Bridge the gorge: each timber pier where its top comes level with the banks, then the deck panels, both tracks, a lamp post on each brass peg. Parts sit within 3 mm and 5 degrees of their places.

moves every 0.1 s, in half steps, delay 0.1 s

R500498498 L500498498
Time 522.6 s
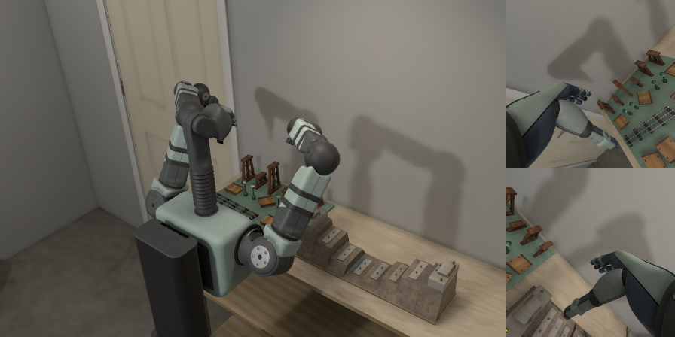C532 R544733621500600499565501576081t513490603i518589604m503590605r489590602e532672534 L460719677499600500435499424080t513510603i518411604m503411605r489410602e441664593

hold
Ri501500500r500491501
Rm501500500r500464495
Ri502500500m502500500r502446473
Rr502456456
Rr502479460
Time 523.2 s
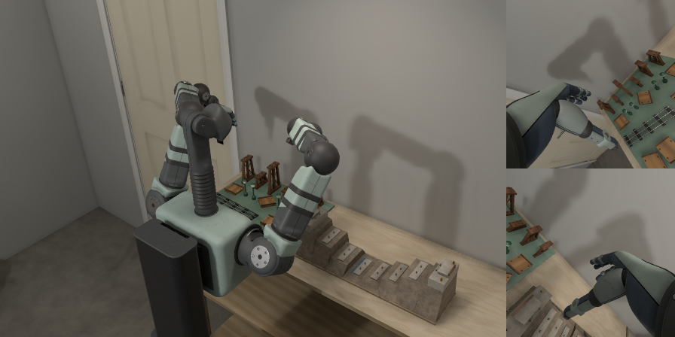C532 R545733621500600499565501576081t513490603i519589604m504590605r489554597e532672534 L460719677499600500435499424080t513510603i518411604m503411605r489410602e441664593

hold
hold
Rr500500497
R497494496 L497494496
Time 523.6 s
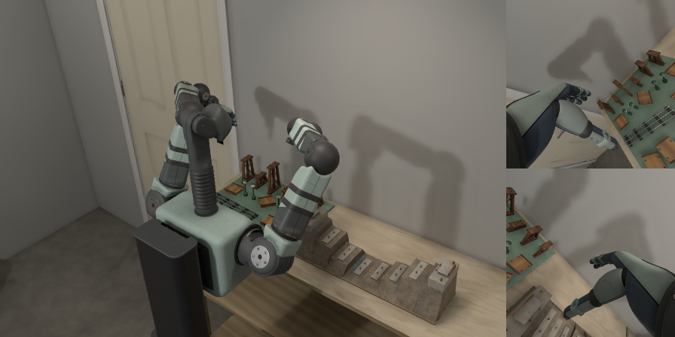C532 R545733621500600499565501576081t513489603i520589604m505590605r491533557e532672534 L460719677499600500435499424080t513510603i518411604m503411605r489410602e441664593

R497482496e500484502 L497482496e500484502
R500464498e501468504 L499464496e501466504
R500450498e500456502 L500450498e501456504
R499448496e498456502 L500446498e498456502
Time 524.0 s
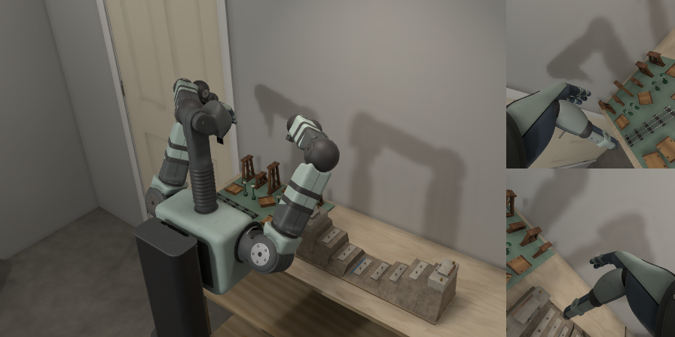C532 R544729621500600499565501576081t513489603i520589604m505590605r491533555e532668534 L460715677499600500435499424080t513510603i518411604m503411605r489410602e441660593

R499450496e498456502 L498450498e498456502
R498454498e500458502 L499454496e500458502
R498456498e501460504 L500456498e503458504
R500460498e503460504 L500458498e503460504
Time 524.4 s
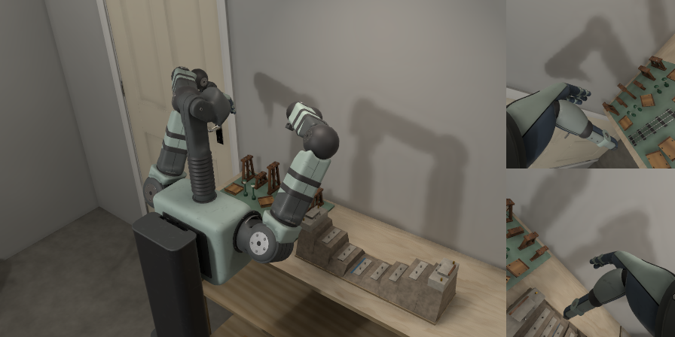C532 R544718621500600499565501576081t513489603i520589604m505590605r491533555e531659534 L460704677499600500435499424080t513510603i518411604m503411605r489410602e441651593

R499468496e505462503 L498468498e507460505
Re505478503 L499484496e506476503
L499496496
R500500498
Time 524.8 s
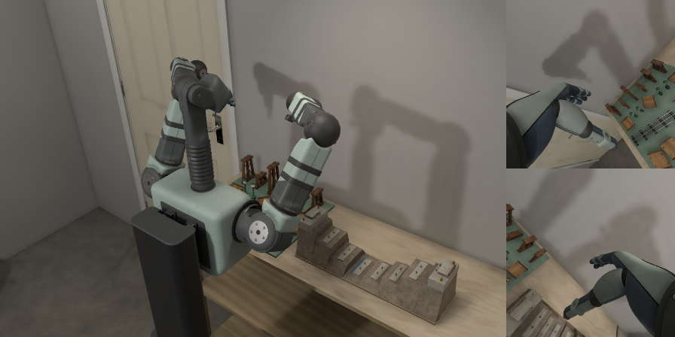C532 R544712621500600499565501576081t513489603i520589604m505590605r491533555e532651534 L460698677499600500435500424080t513510603i518411604m503411605r489410602e441643593

hold
hold
hold
B500504500
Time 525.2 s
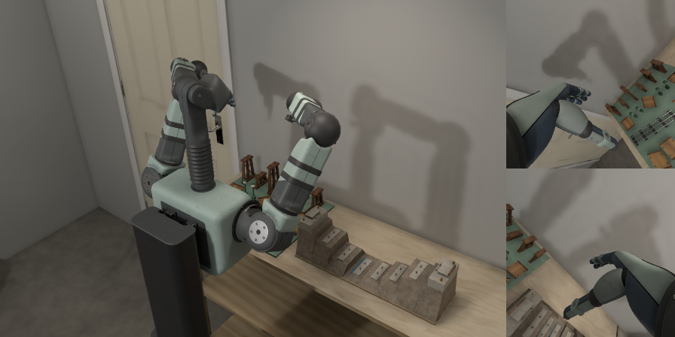C532 R544712621500600499565501576081t513489603i520589604m505590605r491533555e532651534 L460698677499600500435499424080t513510603i518411604m503411605r489410602e441643593

B501510501
B501518502
B502527503
B502535503
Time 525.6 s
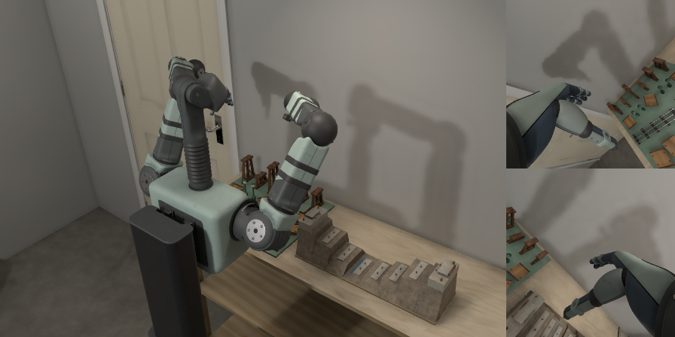C532 R541712624499600499564501576081t513489603i520589604m505590605r491533555e529651537 L456698680499600500435499424080t513510603i518411604m503411605r489410602e439643596

B503542504
B503547505
B503552506
B503556506
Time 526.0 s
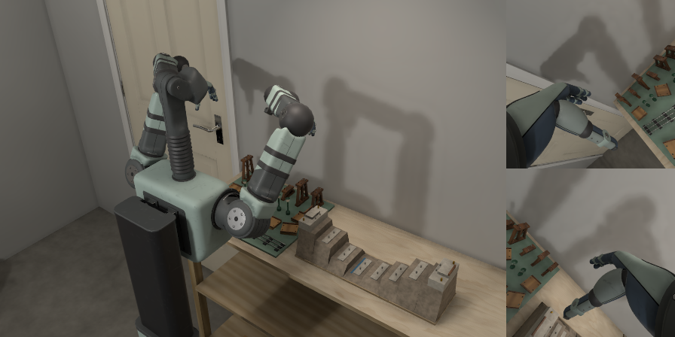C532 R526712639500600499563501577081t513489603i520589604m505590605r491533555e517651550 L440698694499600500436499423080t513510603i518411604m503411605r489410602e425643608

B503561506
B504564506
B504565506
B504565507
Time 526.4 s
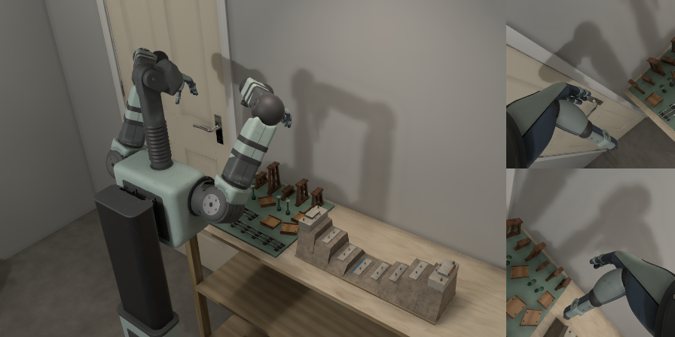C532 R506712658500600499562501578081t513489603i520589604m505590605r491533555e498651569 L419698711499600500438499422080t513510603i518411604m503411605r489410602e406643624

B503564507
B503562506
B503560505
B504556505
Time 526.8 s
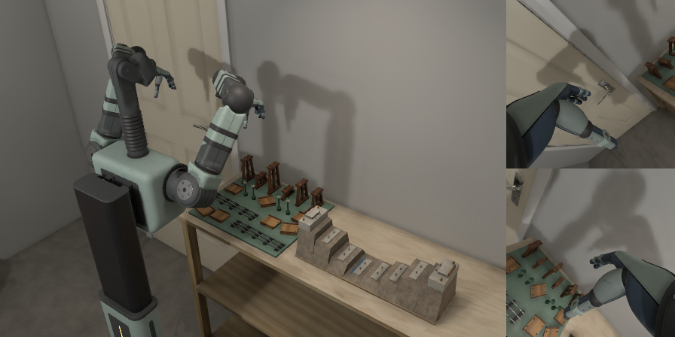C532 R483712678500600499561501580081t513489603i520589604m505590605r491533555e478651589 L395698730499600500439499421080t513510603i518411604m503411605r489410602e384643642

B503551506
B503545505
B502539504
B502532503
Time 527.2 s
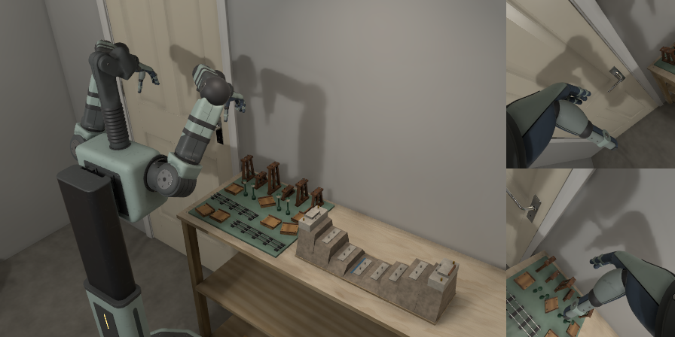C532 R465712694500600499559501580081t513489603i520589604m505590605r491533555e461651604 L377698744499600500440499420080t513510603i518411604m503411605r489410602e367643657

B501524502
B501516502
B501508501
hold
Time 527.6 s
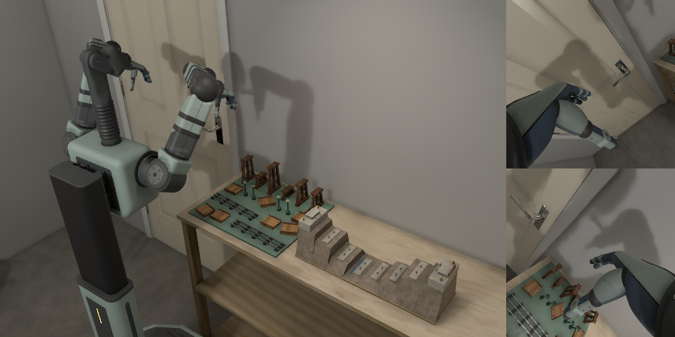C532 R458712700500600499559501581081t513489603i520589604m505590605r491533555e453651612 L369698750499600500441499419080t513510603i518411604m503411605r489410602e358643663

hold
hold
hold
hold
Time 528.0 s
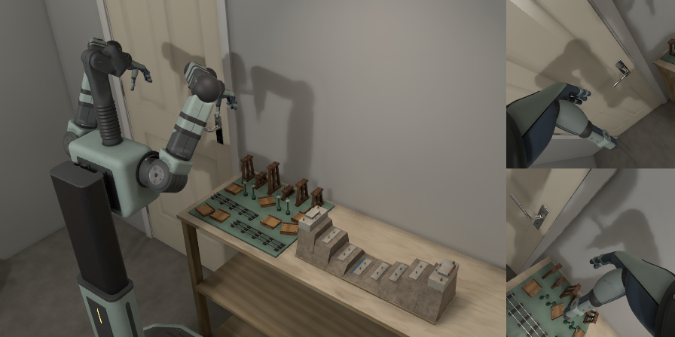C532 R459712699500600499559501581081t513489603i520589604m505590605r491533555e452651612 L370698749499600500441499419080t513510603i518411604m503411605r489410602e358643664

hold
hold
hold
hold
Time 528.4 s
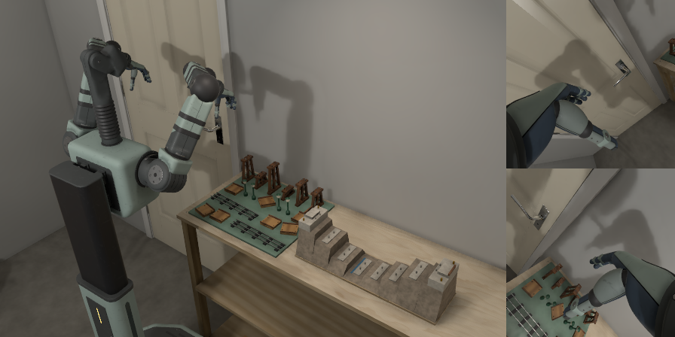C532 R458712700500600499559501581081t513489603i520589604m505590605r491533555e452651613 L369698750499600500441499419080t513510603i518411604m503411605r489410602e358643664

R508520501t500502501i500495501m500498500
R517544508500502500500t500505501i500492501m500495500
R528572514
R537590521500502500500t500504501m500495500
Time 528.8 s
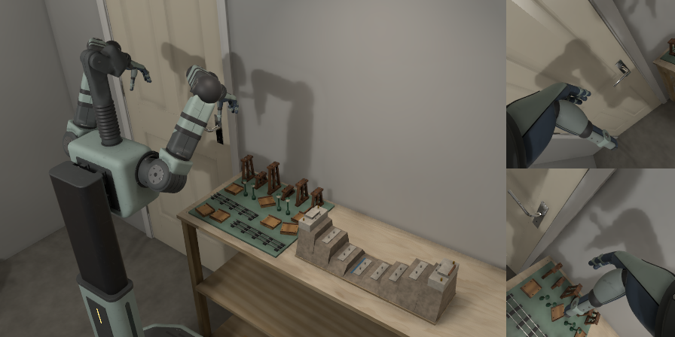C532 R461718701500600499559501580079t513493604i520582605m505586605r491533555e454653614 L369698749499600500441499419080t513510603i518411604m503411605r489410602e358643664

R539598523500504500500t500504500m500495500
R539600521t500512502i500495501m500495501r500500499
R539598519502502500500t500501500i500499500m500499500r500501500
R539598519502502500500t500504500i500498500m500498500
